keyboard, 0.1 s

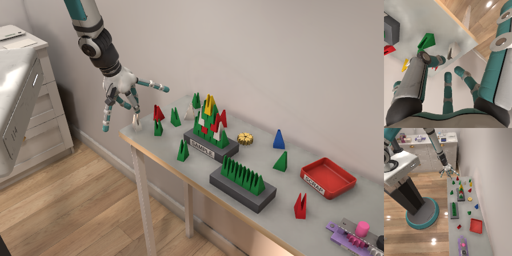R -196 560 916, 27 94 20, -50 -4 86, 29, tips 0 -22 146, 112 -36 130, 13 18 146, -13 18 146, -112 -36 130. Base. Camera 652, -1 58 82, 100 2 0

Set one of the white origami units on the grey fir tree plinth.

> f2 thumb 0 -1 0 index 2 -1 -2 middle 1 1 1 ring -1 1 1 little -2 -1 -1
